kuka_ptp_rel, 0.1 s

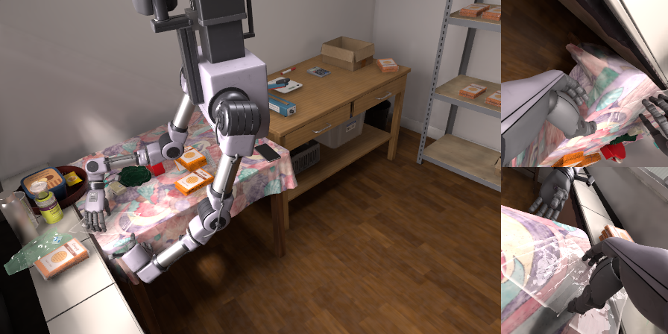R joints 22 6 71 42 -81 -74, 533 -222 14, 2 1 -100, 34 94 2, 83, tips 14 -2 124, 25 96 126, 5 94 125, -15 95 122, -38 94 107. L joints 14 -5 47 -128 72 -113, 435 -62 0, -5 -100 0, 0 0 100, 43, tips 15 -18 124, 23 -76 125, 5 -75 125, -13 -76 122, -34 -76 109. Torso joints 569. Base. Camera 307 1144 1064, -24 -78 -57, -93 35 -9

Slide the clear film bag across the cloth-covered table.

R: PTP_REL {A1 -1.75, A2 -1.70, A3 2.60, A4 -1.72, A5 -0.33, A6 0.98}
R: GRIP(84.0)
R: SET_middle({middle_x 0.0, middle_y 1.2, middle_z -0.4})
L: PTP_REL {A1 -0.11, A2 0.06, A3 0.15, A4 0.00, A5 0.07, A6 0.03}
L: GRIP(43.0)
